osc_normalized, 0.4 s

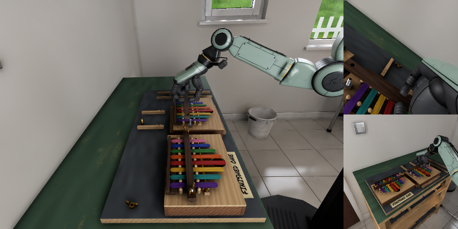R 588 -17 102, 1 1 -100, 96 26 1, 5, tips 23 39 128, 24 72 130, 8 54 76, -13 52 67. Camera 431 629 434, 28 -82 -50, -95 -30 -3

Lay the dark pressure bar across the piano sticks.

[-0.026, -0.064, -0.035, -0.002, -0.003, 0.006, 1.00, 0.000, 0.000, 0.000, 0.000, 0.000, 0.000, 0.000, 0.000, 0.000, 0.000, 0.000, 0.000]
